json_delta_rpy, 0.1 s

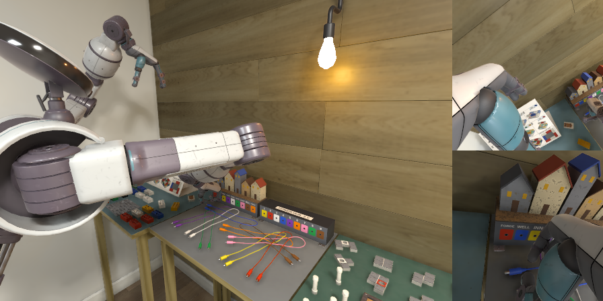R 735 70 32, 12 25 -96, 91 -42 0, 10, tips 24 37 133, 26 79 135, 8 54 93. L 543 251 647, 0 0 -100, -100 0 0, 119, tips 21 14 152, 30 -130 154, 6 -130 154. Base. Camera -18 -770 570, 71 67 -22, 69 -73 -2

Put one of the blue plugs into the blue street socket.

{"right": {"position": {"x": 4.7, "y": 5.0, "z": -7.1}, "rotation": {"roll": 0.0, "pitch": 0.0, "yaw": 1.0}}}
